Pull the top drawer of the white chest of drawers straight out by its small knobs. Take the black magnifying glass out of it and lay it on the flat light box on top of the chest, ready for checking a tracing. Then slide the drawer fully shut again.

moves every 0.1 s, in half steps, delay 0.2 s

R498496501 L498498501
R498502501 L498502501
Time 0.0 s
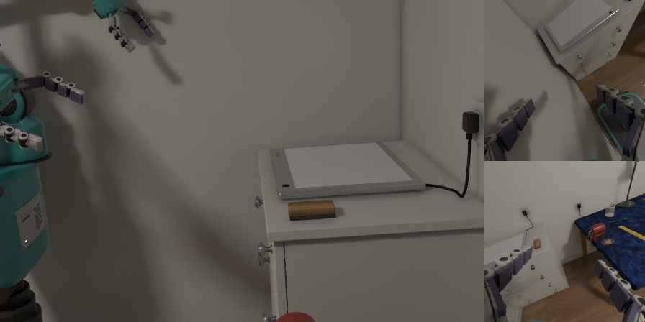C514 R426539489589543484465542416116e332463582 L432517664556583504470524408116e290475655

R498516501e500518500 L498516501e500518500
R498534501e500536500 L498534501e500536500
R498552501e501550497 L497552499e497552499
R498558501e503554493 L498560501e497556499
R498560501e503554493 L497560502e497556499
R497556499e502554496 L497556502e499556498
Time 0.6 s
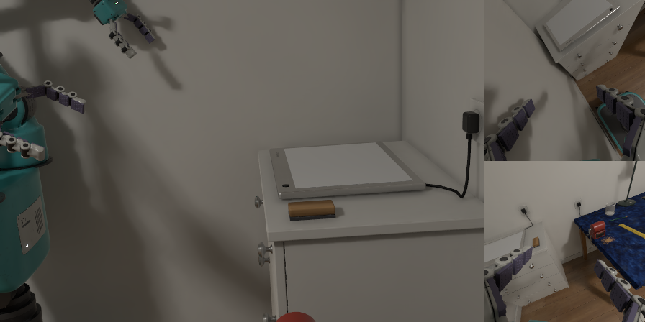C514 R426545489589543484465542416116e332470581 L432524664556583504470524408116e290482655

R497552499e502554499 L498552501e500554500
R497544502e497554507 L497544499e500554500
R498528501e495548511 L498530501e501544502
hold
hold
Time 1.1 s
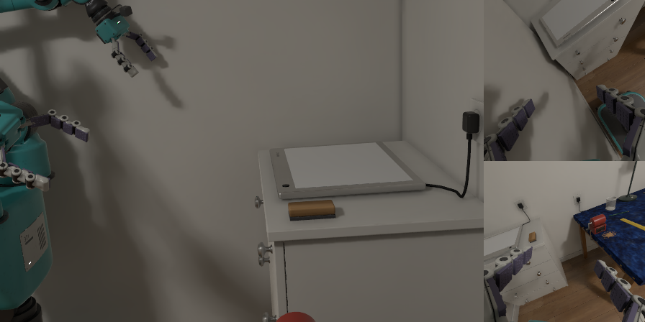C514 R426557489589543484465542416116e332481581 L432536664556583504470524408116e290494655

hold
hold
R507506510500498500500 L502504499504504499500
R515516519498496501495 L507512496507508500497
R530528533497494502500 L516522492517516500500
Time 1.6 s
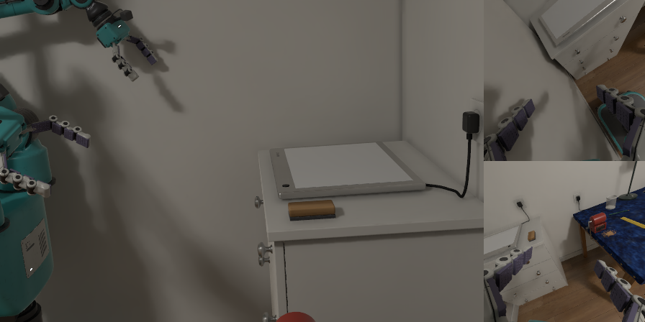C514 R426558489589543484465542416116e332482582 L432537665556583504470524408116e291495655

R543540546495492503490 L524532489523524502494
R554548555493490504500 L529540485530530501500
R560554561493488504496 L530546484533532502500
R561556562493486504500 L532548483533534502500
R562558564493486504496 L534548482533534502495
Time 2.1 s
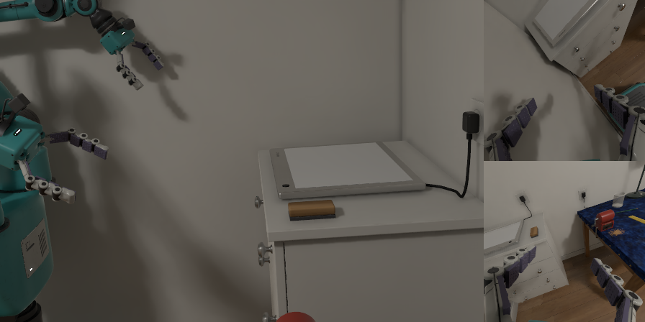C514 R435566497589544488469539413104e333482576 L437543662556582508457537418110e294492659

R562558564493486507500 L534546482533534502500
R564558566493486507496 L532546483534534501500
R562558564494486506500 L532546483534534501497
R562558564493486504496 L532548483534534501495
R562558564494486506500 L533546480533534502500
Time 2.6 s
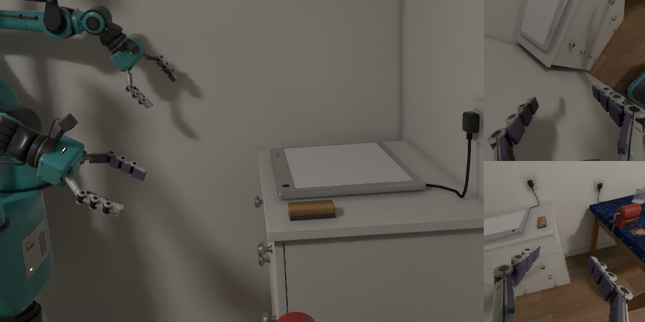C514 R448579510588547494476533409093e343482564 L444554659558580514439554442103e303489663

R562558564494486506496 L533546480533534502497
R562558564494486506500 L532546483533534502500
R562558564493486504496 L532546483533534502500
R562558564492486506500 L532546483533534502500
R564558566493486507496 L534546482533534502495
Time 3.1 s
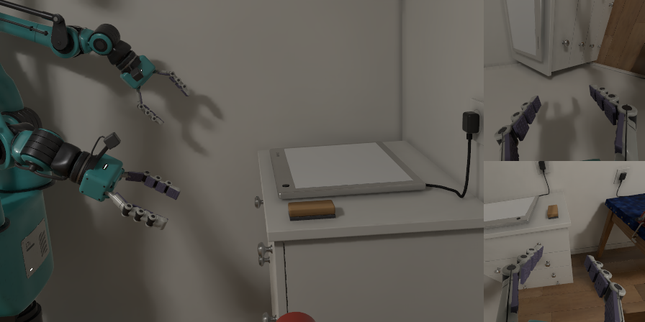C514 R462592523586550500483528406082e360485555 L451564655561577519428564474097e314485663

R562558567494486506500 L532548483533534502500
R562558564494488506495 L532546483534534501500
R562558564493488504500 L532546483534534501497
R562558564493486504497 L533546480534534504495
R559554562493486504500 L534546482534534504500
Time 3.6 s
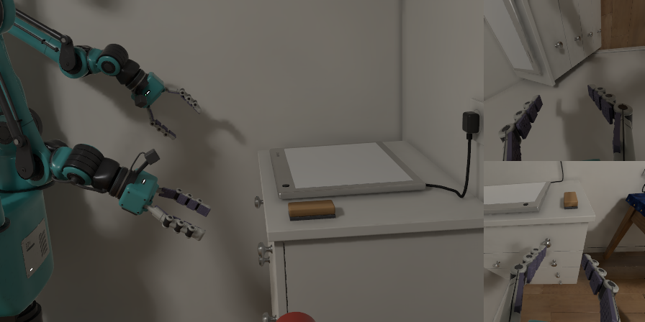C514 R476605537584554505491523403071e378493553 L459575651566572521425566509090e329482661

R554550555494488506500 L534546482534534504497
R543540546496490505500 L532546483533534502500
R535530537498492504497 L531546482533534502500
R522520526497494502500 L533546480533534502500
R516512516 L533546480533534502495
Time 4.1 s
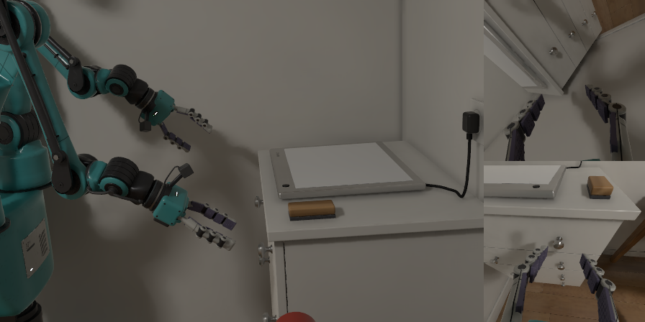C514 R488616548582557509499518402065e391501555 L466585647570568522431558543084e345482656

R507504510 L534546482533534502500
L534546482533534502500
L534546482534534504497
L533546480534534504495
L534546482533534502500
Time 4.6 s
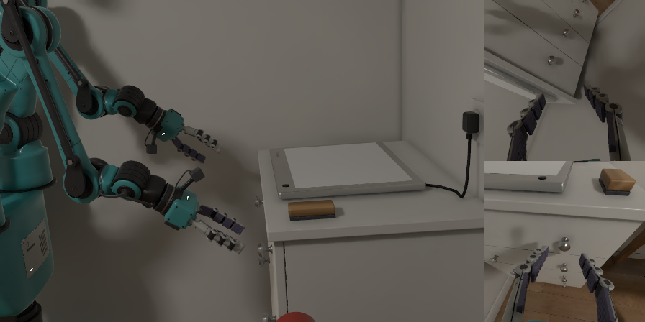C514 R491619551581558510500517401065e393503556 L474595643575563520444543571077e363486650

L534548482533534502497
L534546482534534501500
L534546482534534501500
L533546480533534502500
L531546482533534502495
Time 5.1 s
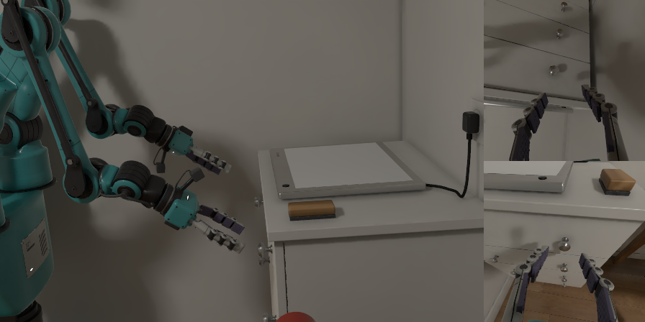C514 R491619551581558510500517401065e393502556 L481606639579559517465522591071e379493645

L529544483531532503500
L529540485530530501500
L523532487524524503500
L518524490518518502500
L510514493511512502500
